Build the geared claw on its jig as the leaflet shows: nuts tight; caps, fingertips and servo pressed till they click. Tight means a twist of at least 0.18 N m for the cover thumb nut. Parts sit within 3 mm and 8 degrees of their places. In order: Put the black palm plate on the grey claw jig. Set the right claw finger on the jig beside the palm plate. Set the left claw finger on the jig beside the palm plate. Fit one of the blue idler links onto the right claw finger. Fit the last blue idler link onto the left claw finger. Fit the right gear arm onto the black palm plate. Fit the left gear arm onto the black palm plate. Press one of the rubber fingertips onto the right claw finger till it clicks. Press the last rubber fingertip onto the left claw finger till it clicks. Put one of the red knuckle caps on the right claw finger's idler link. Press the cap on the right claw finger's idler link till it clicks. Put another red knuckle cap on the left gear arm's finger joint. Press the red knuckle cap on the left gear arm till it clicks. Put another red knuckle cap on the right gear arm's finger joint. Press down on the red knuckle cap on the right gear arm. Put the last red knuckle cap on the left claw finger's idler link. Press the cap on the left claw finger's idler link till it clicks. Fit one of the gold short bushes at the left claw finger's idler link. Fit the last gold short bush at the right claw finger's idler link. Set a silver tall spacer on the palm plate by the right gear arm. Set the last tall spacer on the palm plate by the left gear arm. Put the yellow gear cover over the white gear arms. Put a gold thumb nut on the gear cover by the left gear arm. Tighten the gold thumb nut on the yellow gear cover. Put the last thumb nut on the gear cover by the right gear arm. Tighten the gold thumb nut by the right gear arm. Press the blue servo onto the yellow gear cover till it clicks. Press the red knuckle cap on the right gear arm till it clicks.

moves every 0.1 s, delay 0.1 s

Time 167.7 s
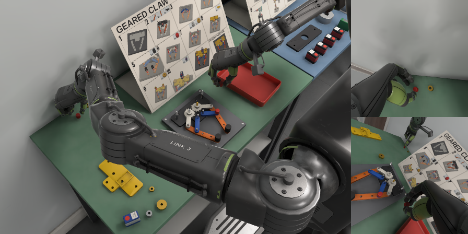C555 R531708423500600502402500520006t515535624i523557625m506556625r490542556l478542551e622642456 L418720406500600499600500491022t515472624i523435625m506435625r490460566l479460560e472647336

R483513471500504500500
R492516484500503501500
R498511494e491507497
R500503498500500500500
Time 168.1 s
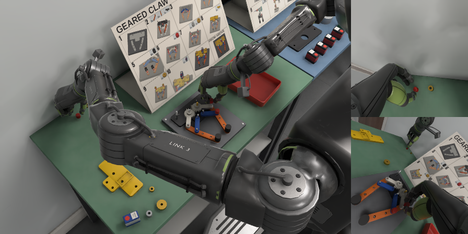C555 R524715413500600502403499526006t515535624i523557625m506556625r490542556l478542551e606650454 L418720405500600500600500491022t515472624i523435625m506435625r490460566l479460560e472647335

hold
R501499500
hold
hold
hold
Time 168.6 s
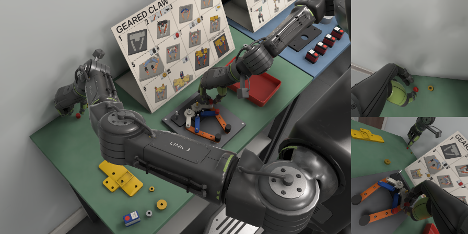C555 R524715413500600502403499525006t515535624i523557625m506556625r490542556l478542551e606650454 L418720405500600500600500491022t515472624i523435625m506435625r490460566l479460560e471647335

R502500500
hold
R501499500
hold
hold
